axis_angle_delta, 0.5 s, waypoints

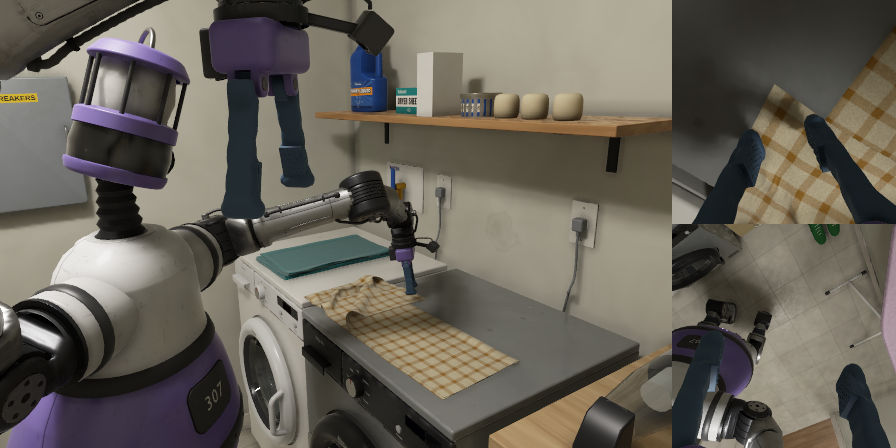R 410 -260 508, 0 0 -100, 0 -100 0, 100. L 413 680 38, 15 0 -99, 7 -100 1, 38. Camera 563 -624 582, -26 93 -26, 97 26 -3

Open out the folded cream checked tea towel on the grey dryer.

right position: 0.0 0.0 0.0
left position: 0.3 -0.1 -2.6; rotation: 1.00 -0.01 -0.04 0.5; gripper: 2.6
